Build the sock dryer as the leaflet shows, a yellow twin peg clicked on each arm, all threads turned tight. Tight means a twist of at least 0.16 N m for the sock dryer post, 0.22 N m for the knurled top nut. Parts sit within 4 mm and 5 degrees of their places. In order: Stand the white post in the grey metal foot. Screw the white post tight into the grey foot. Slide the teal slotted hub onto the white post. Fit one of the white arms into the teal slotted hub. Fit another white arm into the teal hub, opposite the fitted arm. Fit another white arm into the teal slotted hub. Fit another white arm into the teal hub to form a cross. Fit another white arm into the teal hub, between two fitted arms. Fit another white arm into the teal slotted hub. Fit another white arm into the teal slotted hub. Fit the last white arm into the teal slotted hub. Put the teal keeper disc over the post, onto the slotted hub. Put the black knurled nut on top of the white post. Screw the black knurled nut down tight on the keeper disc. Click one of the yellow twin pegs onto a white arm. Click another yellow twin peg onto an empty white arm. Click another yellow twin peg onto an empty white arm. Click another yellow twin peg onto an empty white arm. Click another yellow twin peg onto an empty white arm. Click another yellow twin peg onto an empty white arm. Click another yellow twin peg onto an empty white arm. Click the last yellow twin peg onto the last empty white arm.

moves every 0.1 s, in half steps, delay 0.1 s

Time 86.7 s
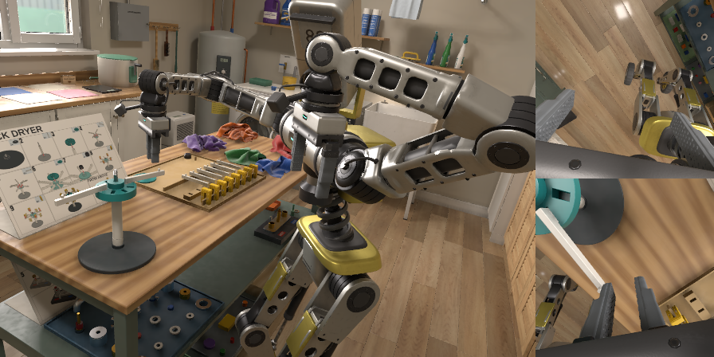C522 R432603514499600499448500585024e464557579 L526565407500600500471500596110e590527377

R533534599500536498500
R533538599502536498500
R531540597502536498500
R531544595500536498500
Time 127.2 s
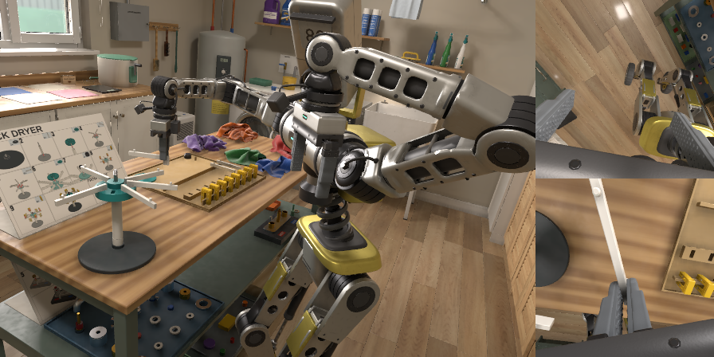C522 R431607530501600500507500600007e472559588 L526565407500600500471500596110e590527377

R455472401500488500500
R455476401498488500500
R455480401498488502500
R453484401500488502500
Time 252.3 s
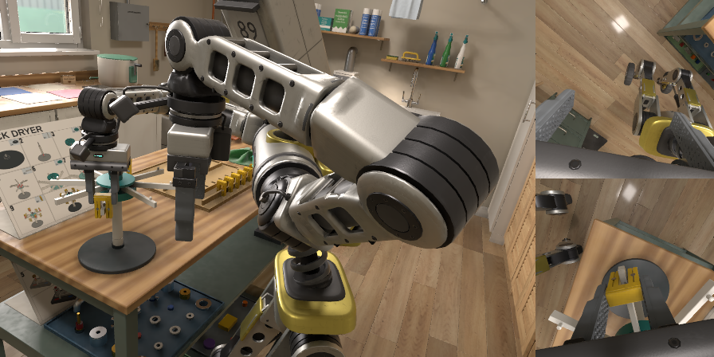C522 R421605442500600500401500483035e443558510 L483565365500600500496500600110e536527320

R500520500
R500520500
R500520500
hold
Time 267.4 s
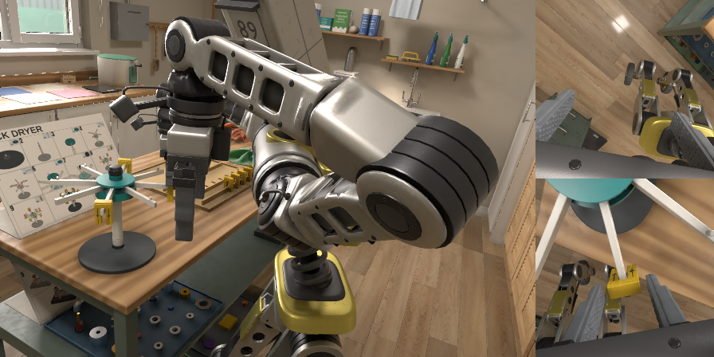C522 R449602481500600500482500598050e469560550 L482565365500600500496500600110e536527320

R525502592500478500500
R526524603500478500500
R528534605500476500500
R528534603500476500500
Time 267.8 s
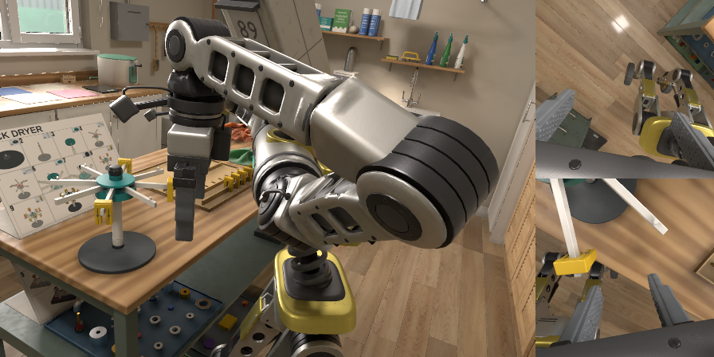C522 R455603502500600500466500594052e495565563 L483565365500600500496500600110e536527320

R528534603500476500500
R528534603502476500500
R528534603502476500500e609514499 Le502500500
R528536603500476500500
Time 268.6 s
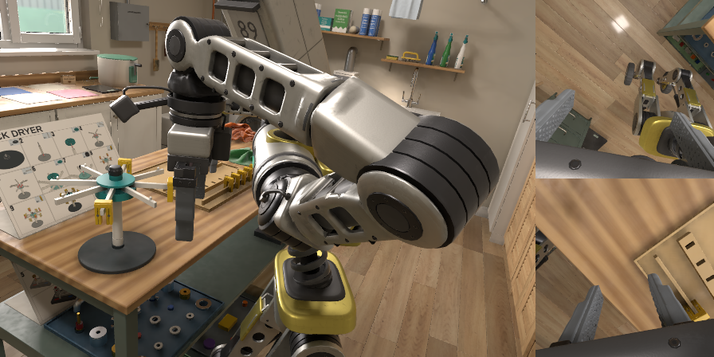C522 R466617544500600499438500578052e536568563 L483565365500600500496500600110e536527320

R526534603500476500500e536502487
R526536603500476500500e526500489
R526536603502476500500e513502494
R526536603502476500500e506500497
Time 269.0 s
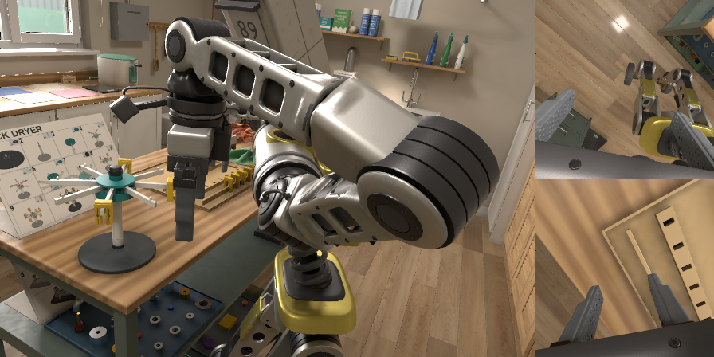C522 R472625566500600499425501566052e544569560 L483565365500600500496500600110e536527320

R526538601502476500500e496500501
R525540594502478500500e492504503
R518540571502482500500
R510534544500488500500
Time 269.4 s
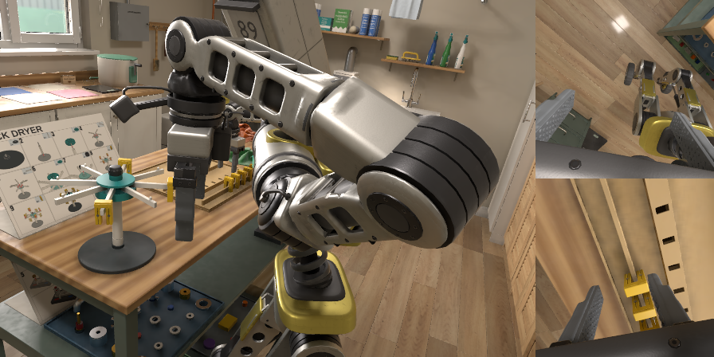C522 R479634590500600500414500551052e543570560 L483565365500600500496500600110e536527320

R501520520500494500500
R499506506
hold
hold
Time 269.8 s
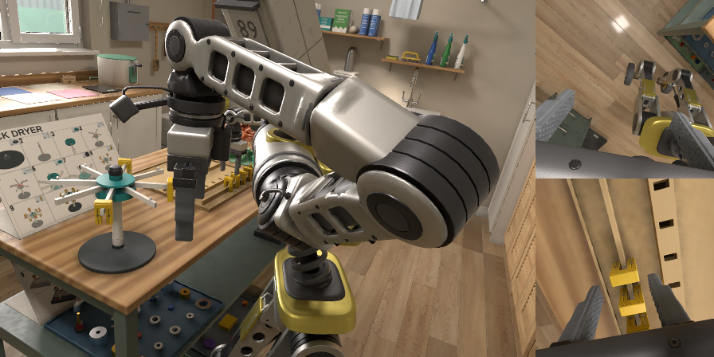C522 R480638594500600500412500547052e542570561 L483565365500600500496500600110e536527320

hold
hold
R500522500
R500544500
R498548500
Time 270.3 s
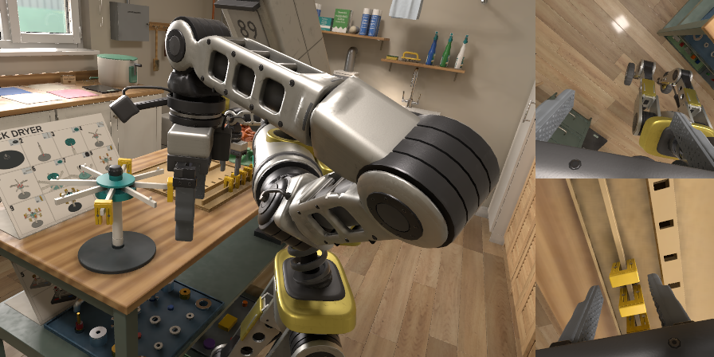C522 R480640594500600500412500547052e542570561 L483565365500600500496500600110e536527320

R498538500
R500522500
hold
hold
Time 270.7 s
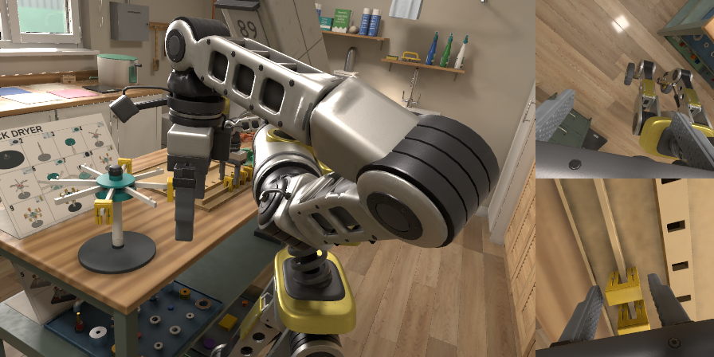C522 R480648594500600500412500547052e540570562 L483565365500600500496500600110e536527320

hold
R500500500500500500460
R500500500500500500460
R500500500500500500465
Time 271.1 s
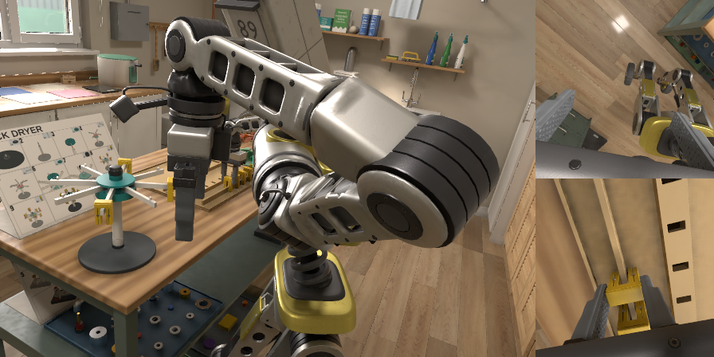C522 R480648594500600500412500547035e540570562 L483565365500600500496500600110e536527320

hold
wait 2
R500478500e508502497
R498452498e513502496
R495428493500502500500e513498496
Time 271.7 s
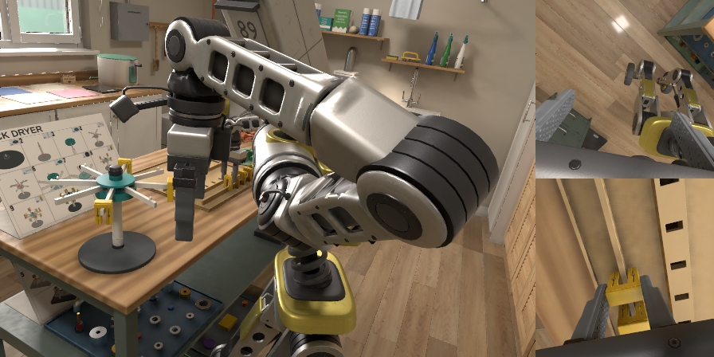C522 R479643594500600500412500547035e541570561 L483565365500600500496500600110e536527320

R488416484500506500500e513492496
R473418464500512500500e498492502
R457428444500516500500e485496506
R445438432500516500500e477500509
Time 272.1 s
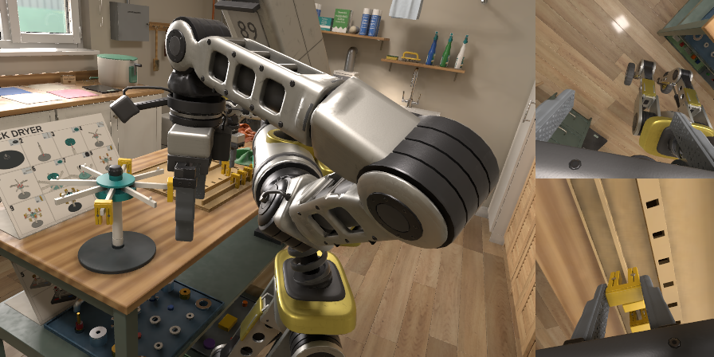C522 R474626586500600500416500554035e542569561 L483565365500600500496500600110e536527320

R443446427500516500500
R444450426498516500500
R442450425498516500500
R442448425498516500500
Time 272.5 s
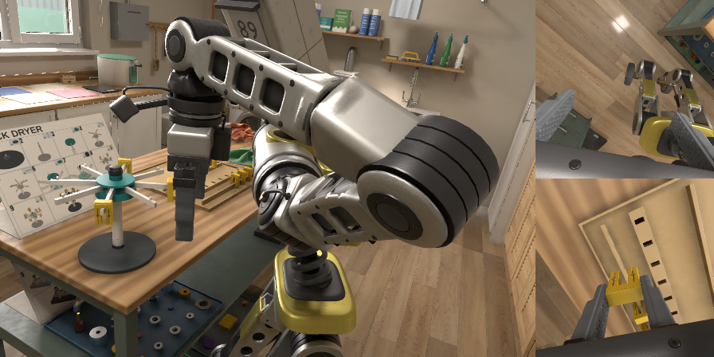C522 R463616573500600500422500563035e536568563 L483565365500600500496500600110e536527320

R442448425500516500500
R444450426500516500500
R444450426500516500500
R442452425498516500500
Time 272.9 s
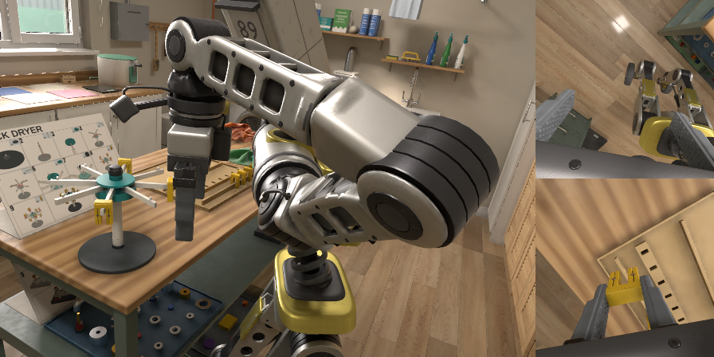C522 R451605557500600501430500571035e522567566 L483565365500600500496500600110e536527320

R440456425500516500500
R438462423500518500500
R438466421500518500500
R437470418500516500500
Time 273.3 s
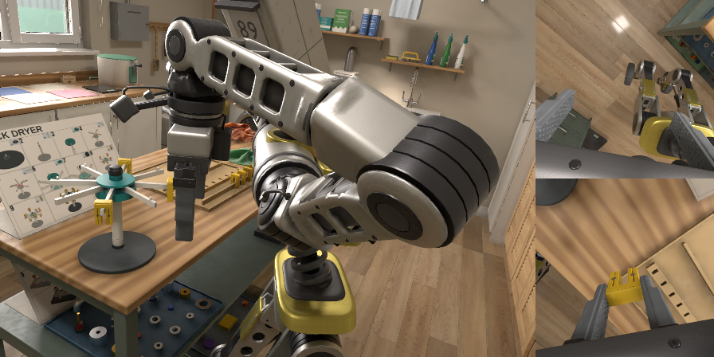C522 R437595540500600500440500580035e503565565 L483565365500600500496500600110e536527320

R437474418500516502500e411480469
R437480418500516502500
R435484416500516500500
R435490414498516500500e418476450
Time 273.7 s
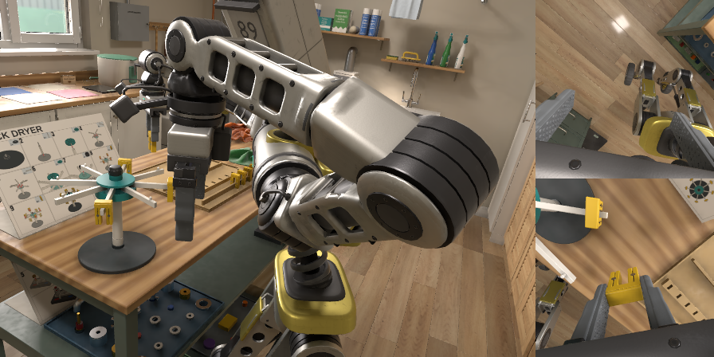C522 R424590522500600500450500586035e483562559 L483565365500600500496500600110e536527320

R435496416500516500500e429472448
R435498416500516502500e433470442
R435500416500516502500e434468434
R433500416500516502500e441474431
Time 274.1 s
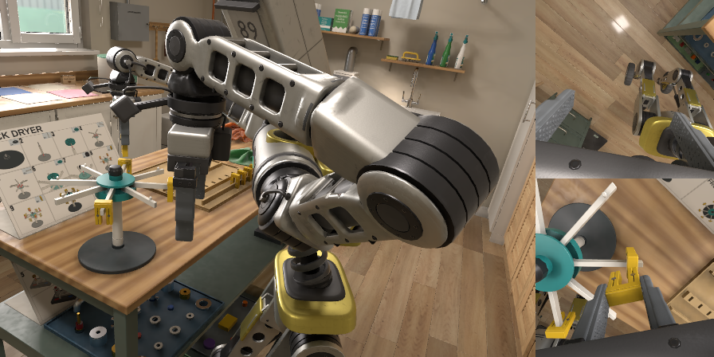C522 R409589504501600500461500592035e466556547 L483565365500600500496500600110e536527320

R433500416500516502500
R435500416500516502500
R435502416500516502500
R435504418500516500500
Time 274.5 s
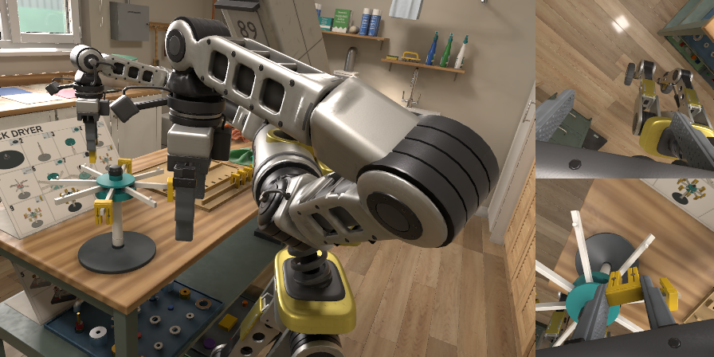C522 R393589483500600500474500597035e450551524 L483565365500600500496500600110e536527320

R438510423500514500500
R454518441500512502500
R471522464500508502500
R486516486
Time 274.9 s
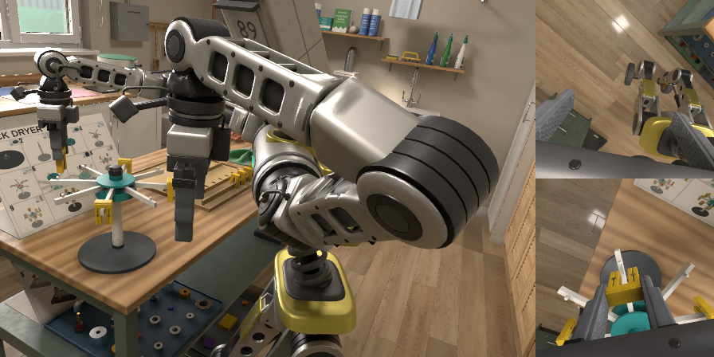C522 R384591471500600500482500598035e444551509 L482565365500600500496500600110e536527320

R495506495
hold
hold
R500524502
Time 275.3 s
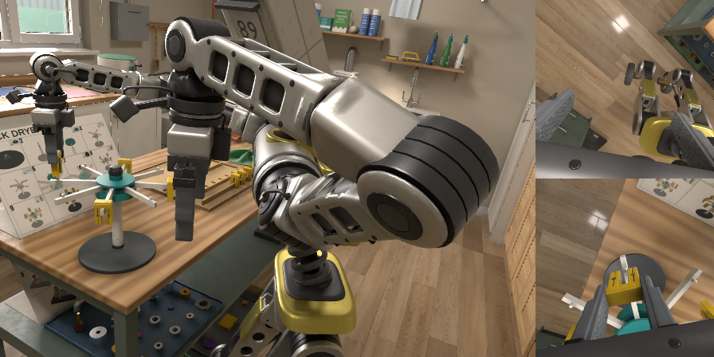C522 R383593470500600500483500599035e443552506 L483565365500600500496500600110e536527320

R498548502500502500500
R498558502
R500552500
R502538500
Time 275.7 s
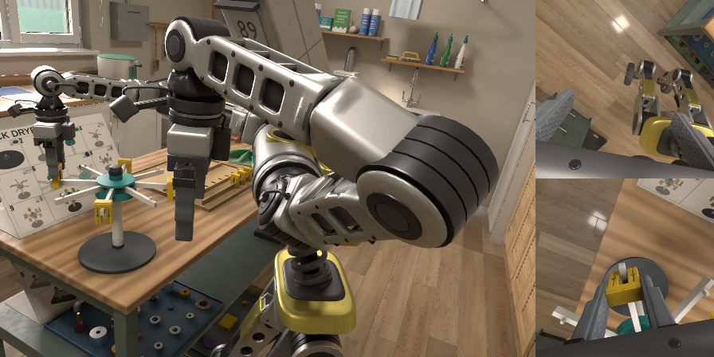C522 R382604470500600500484500599035e443557508 L482565365500600500496500600110e536527320

R500526500
R500522500
R500522500
R500520500
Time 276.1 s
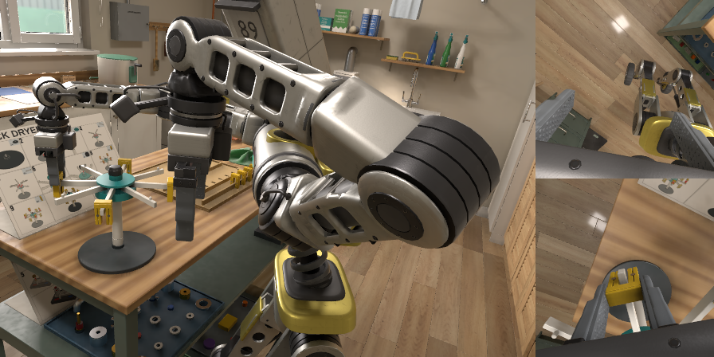C522 R382607470499600500484500599035e443559508 L483565365500600500496500600110e536527320

hold
hold
hold
R500500500
R500492500
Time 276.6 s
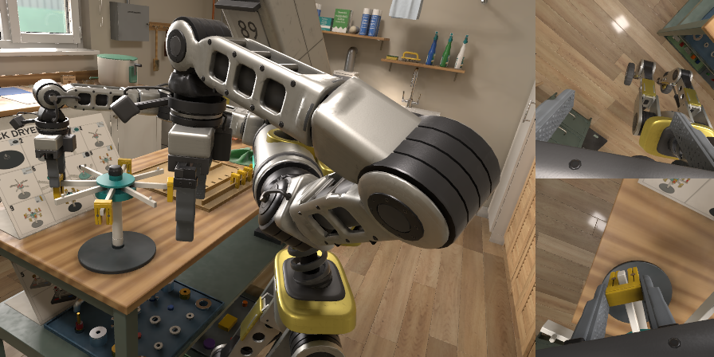C522 R382608470500600500484500599035e443560508 L483565365500600500496500600110e536527320

R500488500
R500486500
hold
R498496500
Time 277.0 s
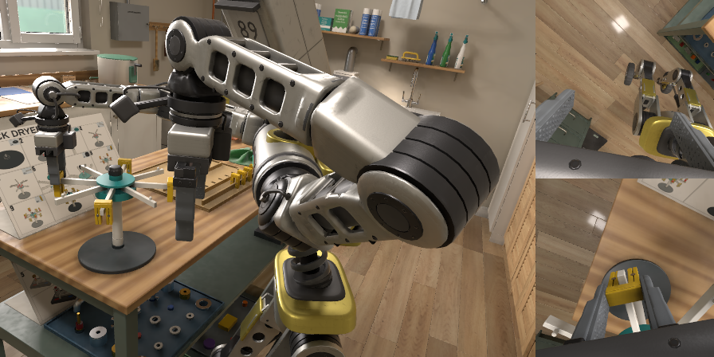C522 R383606470501600500484500599035e443559508 L483565365500600500496500600110e536527320

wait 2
R498504500
R498508500500500502513
R498508500
hold
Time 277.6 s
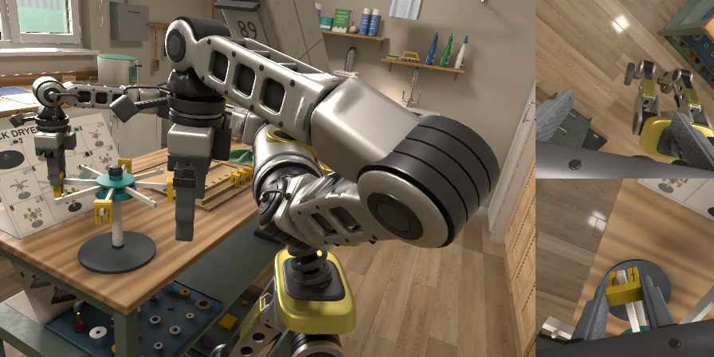C522 R383607470500600500484500599037e443559509 L483565365500600500496500600110e536527320

hold
hold
hold
R500476500
R503456505500500500504
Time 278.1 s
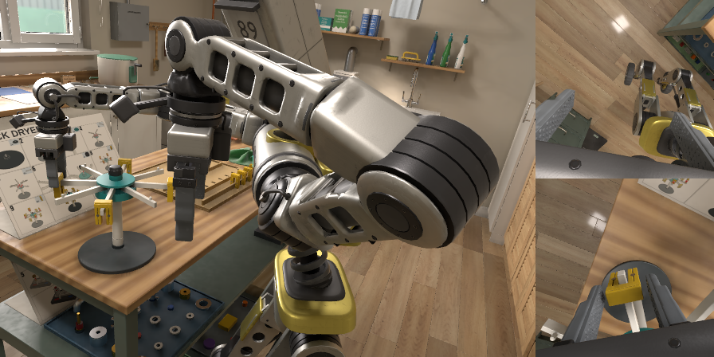C522 R382606470500600500484500599048e443558508 L482565365500600500496500600110e536527320

R522452529500494500500
R544464559500488500500
R556480578498486500500
R563492584500484498500
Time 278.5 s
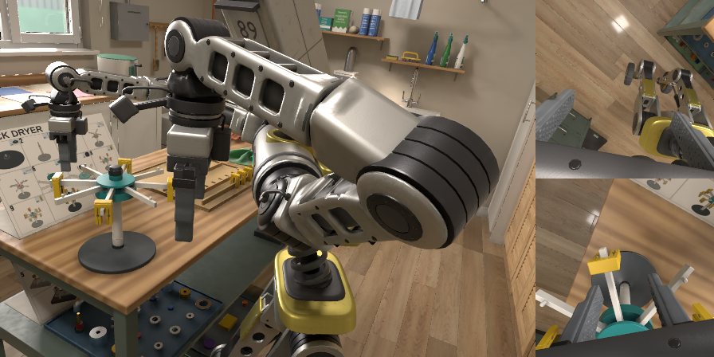C522 R390598480499600500477500597052e448555522 L483565365500600500496500600110e536527320

R565498586500484498500
R567500586500484498500
R567502586500484498500
R565506586500484500500
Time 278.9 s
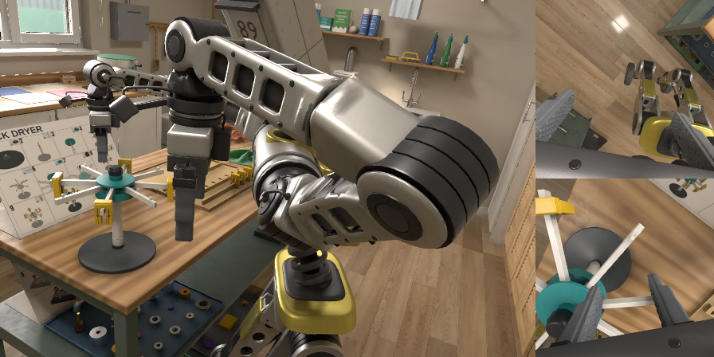C522 R403598496500600500467500594052e457557537 L483565365500600500496500600110e536527320

R565508586500484500500
R565512586500484498500
R565514586500484498500
R565516586500484498500
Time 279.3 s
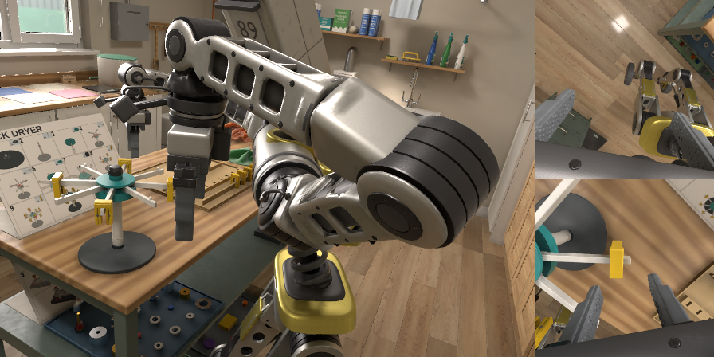C522 R419600517499600500454500589052e478561556 L483565365500600500496500600110e536527320

R563520584500484498500
R563524584500484498500
R563526584500484500500
R561528581500484500500
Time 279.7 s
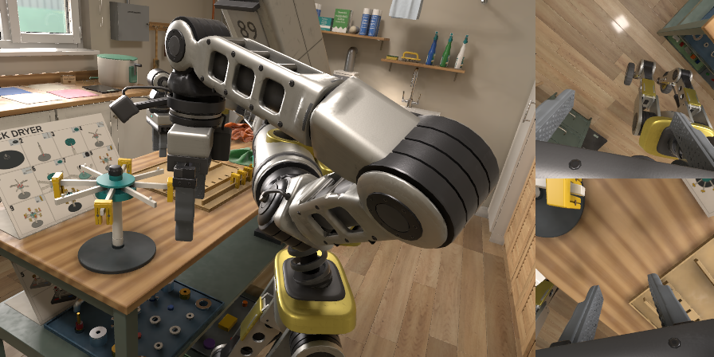C522 R432605535500600500444500583052e497565564 L482565365500600500496500600110e536527320

R561532581500486498500
R561534581500484498500
R561534581500484500500
R561534581500484500500e579516499 Le502500500
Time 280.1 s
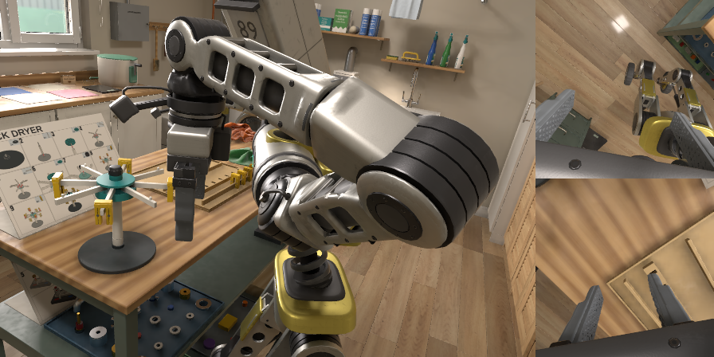C522 R446612553500600500434500575052e516567566 L483565365500600500496500600110e536527320

R561534581500484500500e572518494
R560536579500484500500
R560536579502484500500
R561534581502484500500
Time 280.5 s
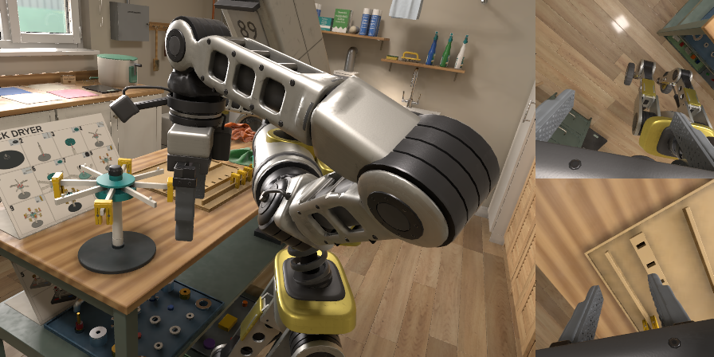C522 R457619568500600500427500568052e528570565 L483565365500600500496500600110e536527320

R561534581500484500500
R561534581500484500500e536508489
R561534581500484498500e530510490
R560534579502484500500e521506493
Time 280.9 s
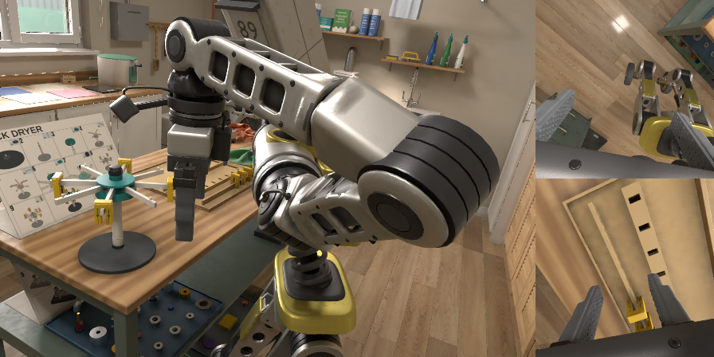C522 R471626586500600499419500559052e538571562 L483565365500600500496500600110e536527320

R558538577502484500500e519502493
R555540572502486500500e511504495
R541538556500488500500
R526534534500492500500
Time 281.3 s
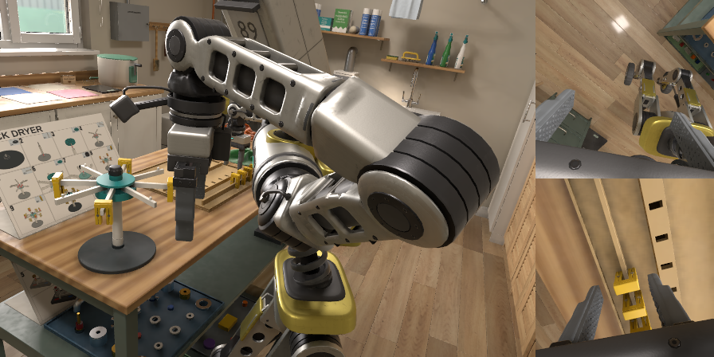C522 R483635602500600500413500550052e542572561 L483565365500600500496500600110e536527320

R510520516502496500500
hold
hold
hold
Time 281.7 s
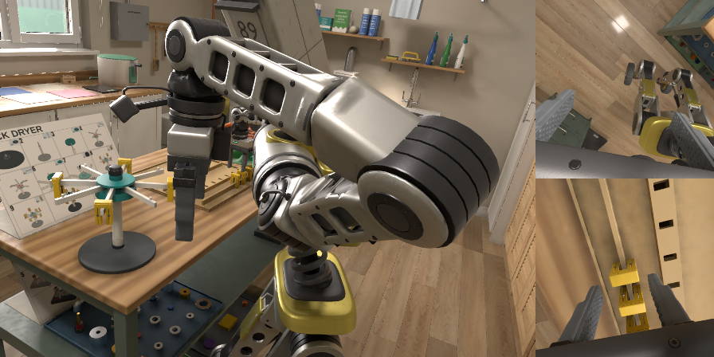C522 R485638605500600500412500547052e542572561 L483565365500600500496500600110e536527320

hold
R500522500
R500544500
R500548500
R498538500
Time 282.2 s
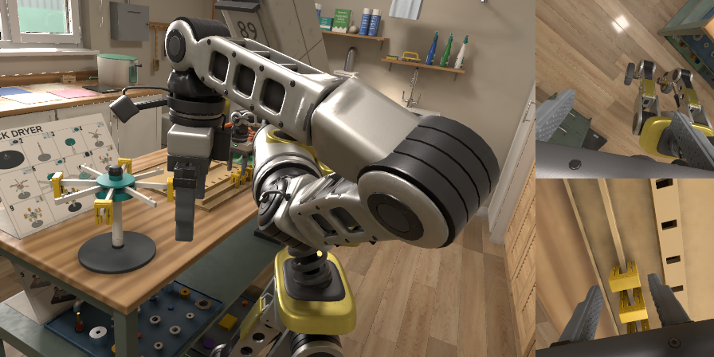C522 R485644605500600500412500547052e540573561 L483565365500600500496500600110e536527320

R500522498
R500508500
hold
hold
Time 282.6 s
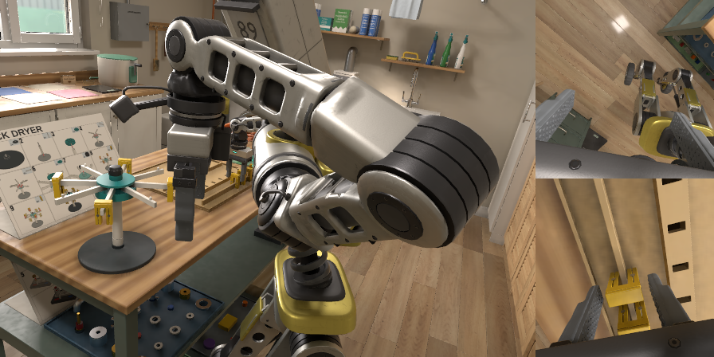C522 R485648605500600500412500547052e540573561 L483565365500600500496500600110e536527320

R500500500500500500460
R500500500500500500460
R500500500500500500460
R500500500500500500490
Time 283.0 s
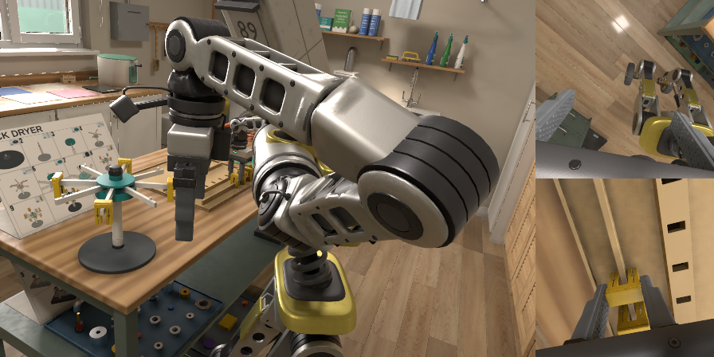C522 R485648605500600500412500547035e540573561 L483565365500600500496500600110e536527320

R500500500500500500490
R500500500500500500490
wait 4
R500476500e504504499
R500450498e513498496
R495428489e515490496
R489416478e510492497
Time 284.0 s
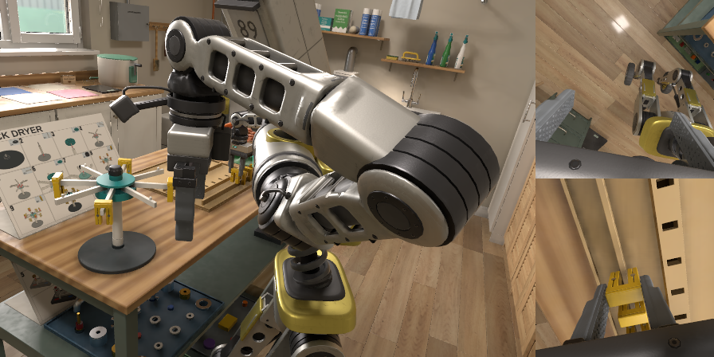C522 R485639604499600500412499547036e542572561 L483565365500600500496500600110e536527320

R474422454e508494497
R461436432498502500500e504492499
R453450419e494494503
R450456412498502500500e485498506
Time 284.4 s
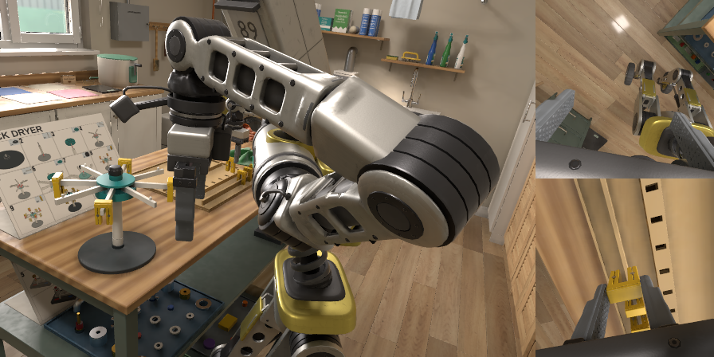C522 R477624591500600500412500548035e543571560 L483565365500600500496500600110e536527320

R450458412500502500500e481498507
R452458412500502500500e472496510
R450458412498502500500e462494513
R450460412498502500500e454498514
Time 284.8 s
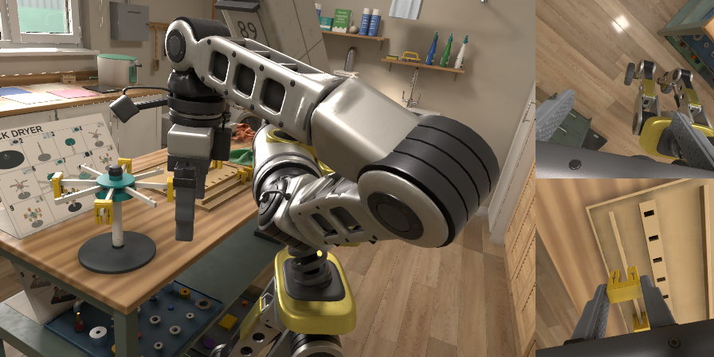C522 R468616574500600501413500549035e540570562 L483565365500600500496500600110e536527320

R450458412498502500500
R452458412500502500500
R452458412500502500500
R452460412
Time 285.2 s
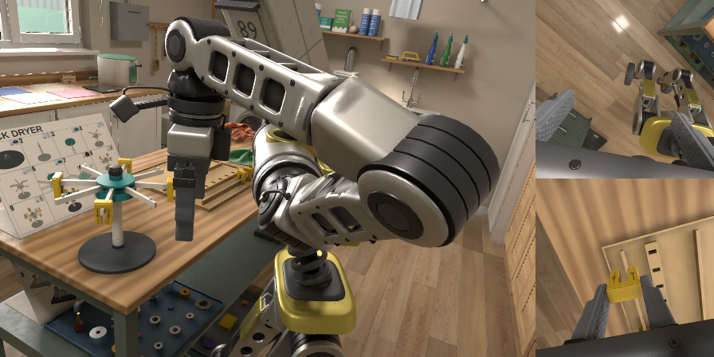C522 R456606553500600501414500551035e525569565 L483565365500600500496500600110e536527320

R450460412498502500500
R450458412498504500500
R451458414
R451460414500502500500
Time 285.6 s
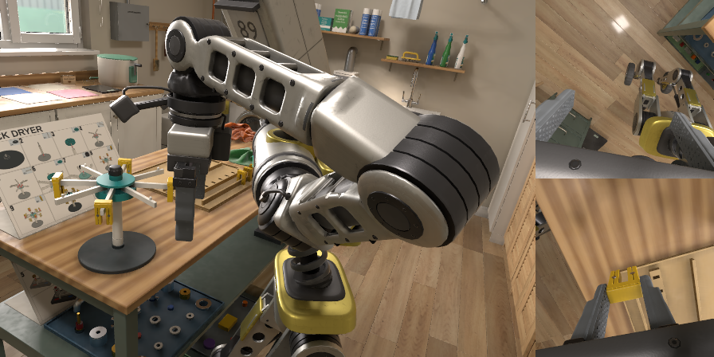C522 R445597534500600500415500552035e505565565 L483565365500600500496500600110e536527320

R450460412
R450462410500502500500e405474471
R450466410e410468463
R450468410500502502500
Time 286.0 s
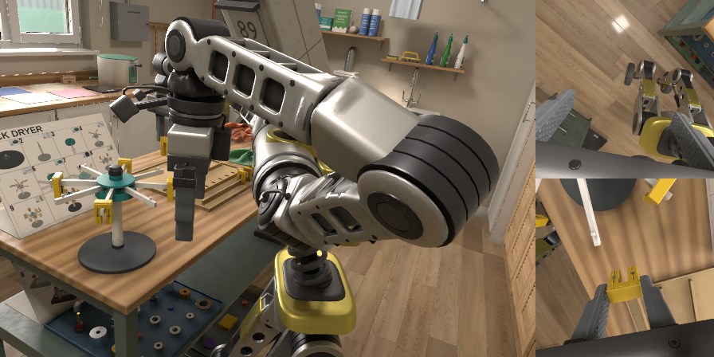C522 R434589515501600501416500554035e484560559 L483565365500600500496500600110e536527320

R448474408498502502500e416468448
R446478408498502500500e427452443
R446482408500502500500e432450436
R448484408500502502500e437462433
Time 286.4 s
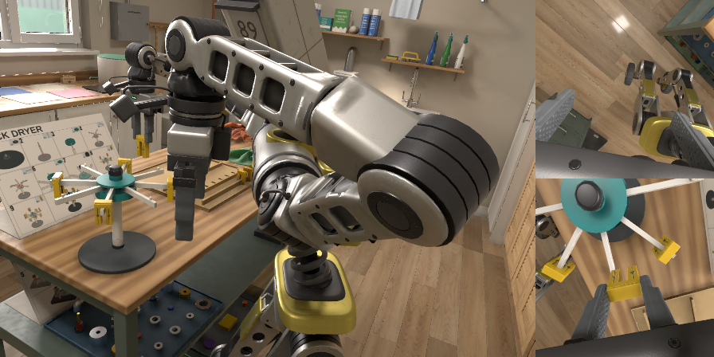C522 R423583495501600500416500555035e467551546 L483565365500600500496500600110e536527320

R448488406500502502500e438470425
R447492406500502502500
R447496406500502502500
R447500406
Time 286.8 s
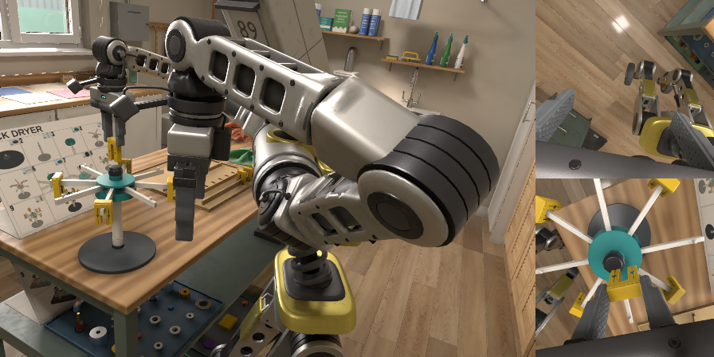C522 R411581474500600501417500556035e454546529 L483565365500600500496500600110e536527320

R446504408498502500500
R446508408500502500500
R449526414500502502500
R456544425500502502500
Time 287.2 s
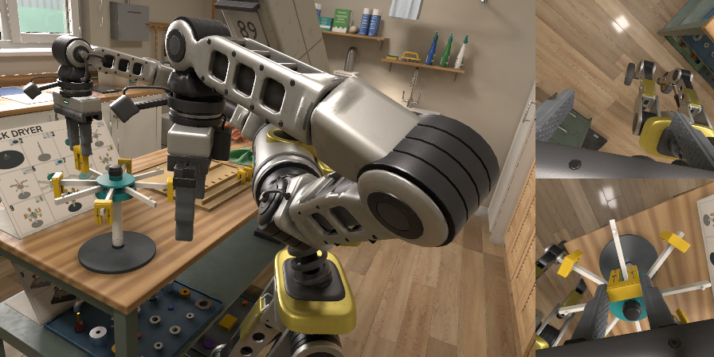C522 R400584454501600500418500558035e446545508 L483565365500600500496500600110e536527320

R470550453
R487546480
R497530495
hold
